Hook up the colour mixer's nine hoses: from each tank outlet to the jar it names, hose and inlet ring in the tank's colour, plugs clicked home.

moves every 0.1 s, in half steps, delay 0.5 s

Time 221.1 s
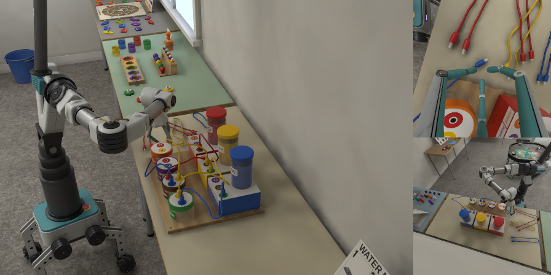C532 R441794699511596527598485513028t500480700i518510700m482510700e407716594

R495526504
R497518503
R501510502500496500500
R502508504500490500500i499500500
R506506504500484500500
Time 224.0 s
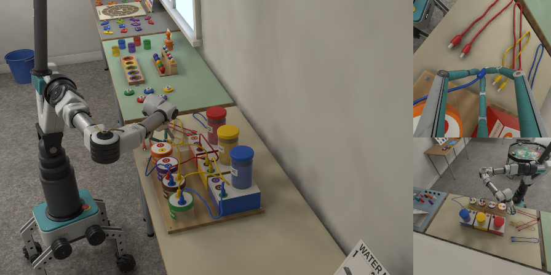C532 R440791703505589545591477535015t500486698i514508698m492507697e400724590

R529364440498554516500
R534376432500568520500
R536396426503582523500
R538416426505588522500
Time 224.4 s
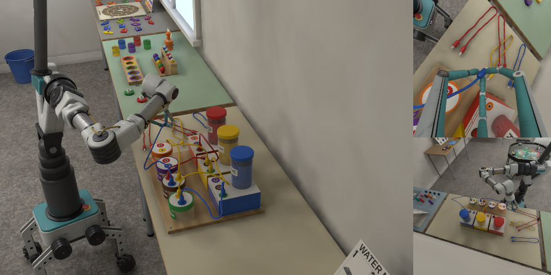C532 R443766699506589545592478532014t500486697i514508698m491507697e400722589

R536436426507592521500
R536450426507592521500i472484487m523480487
R536464424510594520500
R537472422512594519500
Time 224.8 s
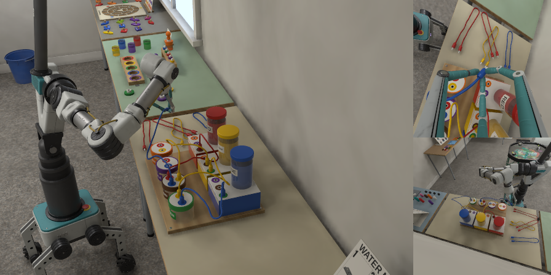C532 R448742689510590542599486504014t500486697i514507698m492506696e402718590

R535480423516594517500
R537484422518594516500
R535490423519592514500e481524486
R534492421521592513500e479522485
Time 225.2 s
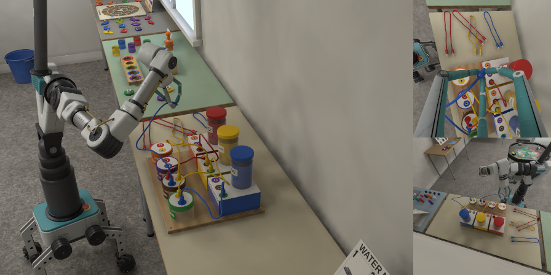C532 R456730676520591538588500453014t500486697i514508698m492506696e401717590

R532494420524592512500t500521492i472485486m523479486
R532496420526592511500
R531498424529592507500
R528500426531590507500
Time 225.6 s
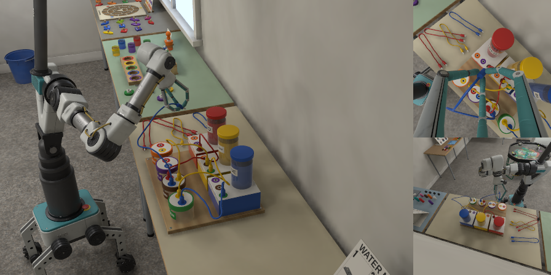C532 R463727662529590532549515414014t500486697i514508698m492506697e400721589

R525504429533590506500
R524506432535588505500
R521510437536588502500
R518512440539588501500e473540492
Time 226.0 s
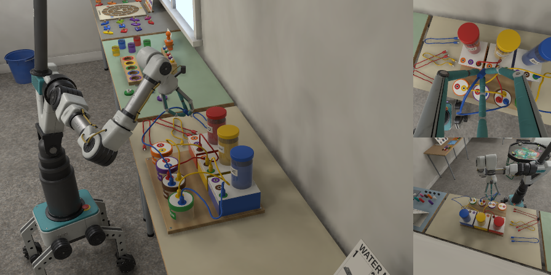C532 R470726648538589526497530405014t500486697i513508698m491506697e396725587

R514516446541586500500
R514520451543586499500m523478486
R511524459546584496500
R511528463548584495500
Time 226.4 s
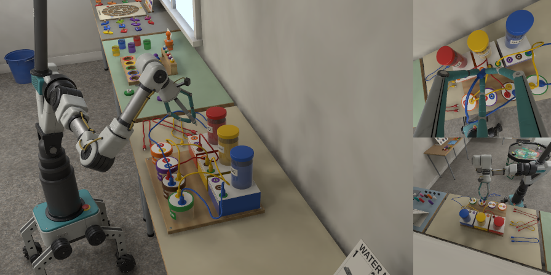C532 R476727635547586521449545427014t500486697i513508698m491506697e393730586

R507534469550582494500t500518494i476487489m519481489
R506542474552580494500t500513496i482490492m514485492
R506556478555578492500
R508572477554574490500
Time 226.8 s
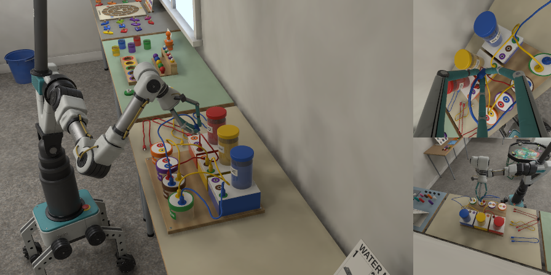C532 R480730624555582515422557474014t500486697i513508698m491506697e389737585

R515598474544558492500t500517495i480488492m519490493e444588517
R526616468530540494500
R541614457516522498500
R552598448
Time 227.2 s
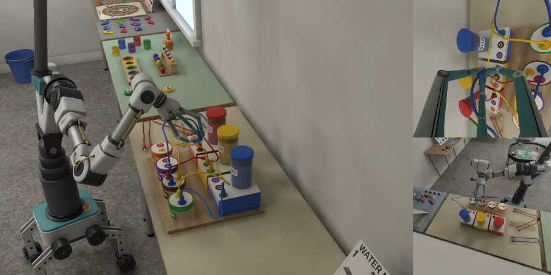C532 R483735618563577509425558530014t500486697i513508698m490505697e385746585

R554572447
R547552452t500517494i478487490m519487491
R533534465
R522522476i478487491
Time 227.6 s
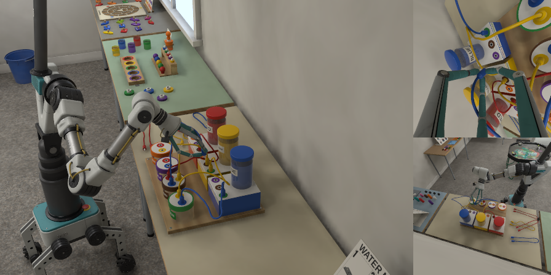C532 R486750613569572505446547569014t500486698i513508698m491507697e376761588

R513510484
R505502491
R501498497
hold
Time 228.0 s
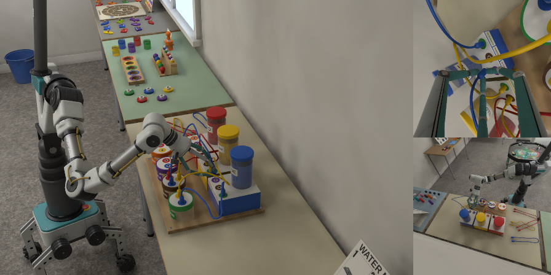C532 R495765604569572504449545573014t500487698i514508698m491508698e373766590

hold
hold
hold
hold
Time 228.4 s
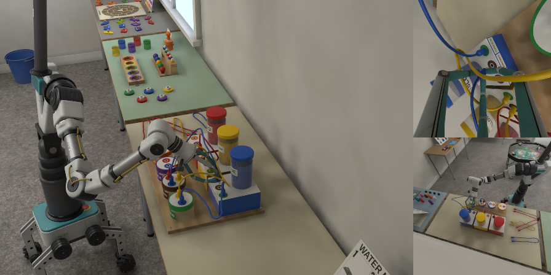C532 R499769601570572504449545573014t500487698i514509699m492508697e374766590

R496496502
hold
hold
R498498501506500500500
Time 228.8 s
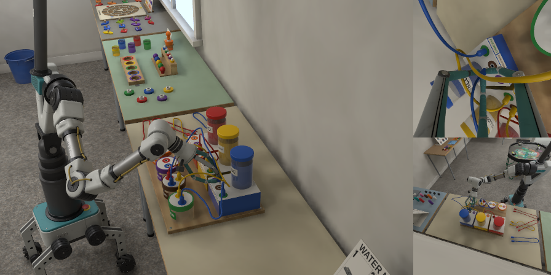C532 R499769601570572504449545573014t500487698i514509699m492508697e374766590

R497502499513500499500
R498504496522500500500
R498506494524500501500
R498508496522500500500
R497508499
R498508501
R496508502
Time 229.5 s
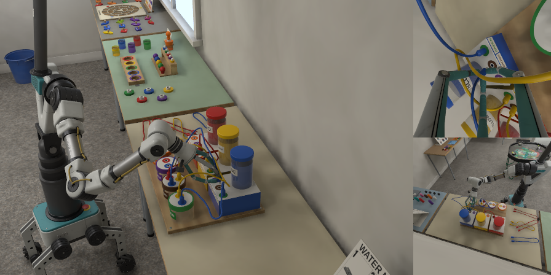C532 R499769601570571506449543574014t500487698i514509699m492508697e374767590

R496510502
R496510502
R498510501
R498510501
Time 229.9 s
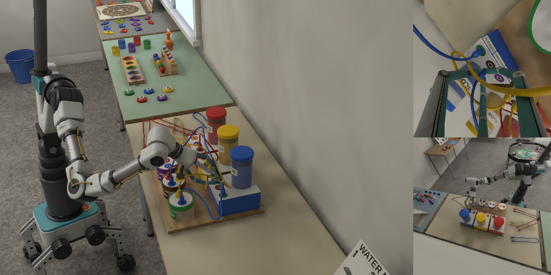C532 R499771601569570515449534579014t500487698i514509699m492508697e374769592

R498512501t500518494i477486489m520485490
R498516501t500520492i474484487m523484488
R498518501501500502500t500523491i471483485m527482486
R498520501t500525490i470482485m528482485
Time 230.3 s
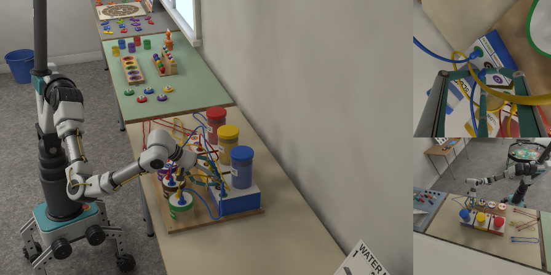C532 R499773601570570515449534579014t500487698i514509699m492508697e373771592

R500520500
R500520500
hold
hold
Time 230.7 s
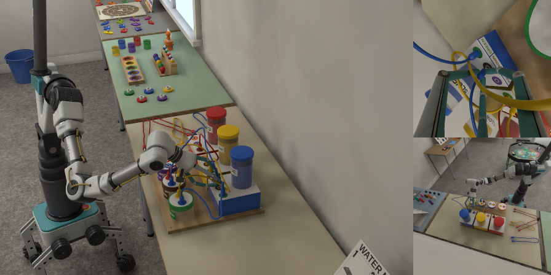C532 R499774601570570515449534579013t500487698i512508698m491507697e372771593

hold
R503508501
R503498501
R503488501
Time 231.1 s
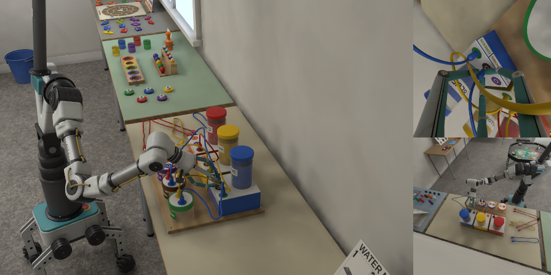C532 R499775601570569515449534579012t500486698i511507697m491506697e372772593

R500482500
R498482501
R496484502t500518494i479488491m519487492
Rt500517494i480489491m518488492
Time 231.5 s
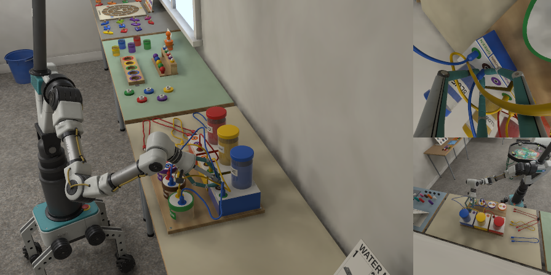C532 R499775601570569515449534579012t500486698i511506697m491505697e372772593

hold
Ri480488491
hold
R498494501498500505500
